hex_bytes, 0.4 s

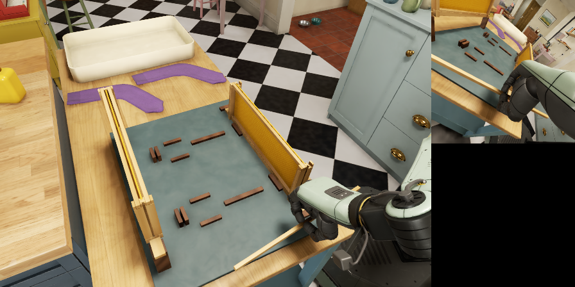R 193 572 302, -5 100 5, -43 -7 90, 0, tips 22 44 128, 25 66 131, 8 54 76, -14 45 71. Base. Camera 658, 0 73 69, 100 -1 0

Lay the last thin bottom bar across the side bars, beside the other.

75E9415687808E3533FEC800800800800800800800800800800800800800800800
